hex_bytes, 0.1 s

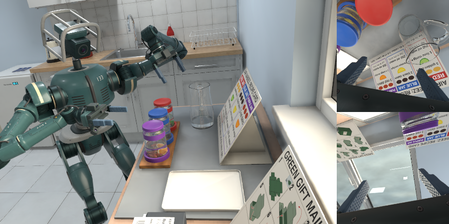R -237 388 927, 95 0 -31, 31 0 95, 104. L -18 339 1208, 41 88 -23, 77 -20 61, 104. Base. Camera 637, -5 39 92, 99 12 0

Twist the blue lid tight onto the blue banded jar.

7F37E97FD8008008000F08008008008008008000DF800800800
